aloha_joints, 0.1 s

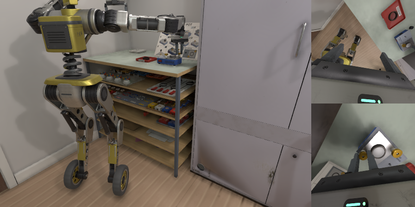R joints 60 79 -55 78 -96 94 -31, 405 -546 929, 0 0 -100, -47 88 0, 24. L joints 125 -13 -83 68 -57 100 -83, 320 -142 1166, 0 0 -100, 20 -98 0, 110. Torso joints 394. Base. Camera -974 -631 1156, 90 17 -41, 18 -98 -3
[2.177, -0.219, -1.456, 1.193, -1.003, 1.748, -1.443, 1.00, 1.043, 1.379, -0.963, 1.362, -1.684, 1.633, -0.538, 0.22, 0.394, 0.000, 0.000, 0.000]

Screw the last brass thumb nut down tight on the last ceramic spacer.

[2.177, -0.219, -1.457, 1.193, -1.003, 1.748, -1.444, 1.00, 1.069, 1.371, -0.988, 1.345, -1.680, 1.638, -0.021, 0.00, 0.394, 0.000, 0.000, 0.000]
